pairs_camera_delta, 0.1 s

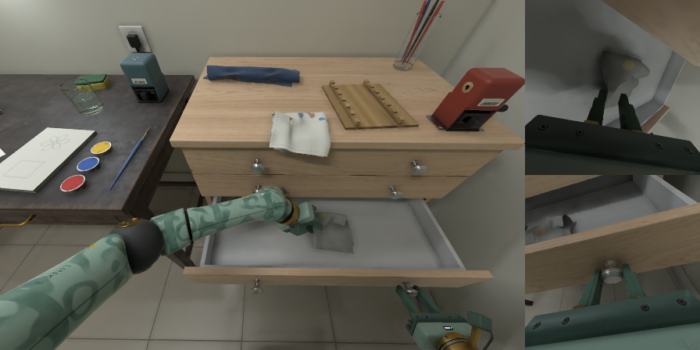R 387 308 515, 1 -31 95, 100 1 0, 34. L 163 165 608, 70 45 56, 72 -43 -55, 22. Base. Head 0 50. Camera 1107, 0 -64 -77

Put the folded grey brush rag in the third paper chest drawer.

R: position x=+2 y=+4 z=-2 rotation rx=-0.5 ry=+0.1 rz=-0.1 grip=-10 | L: position x=-8 y=-2 z=-3 rotation rx=+0.0 ry=-1.2 rz=+1.0 | base forward=+0 left=+0 turn_left=+0.0
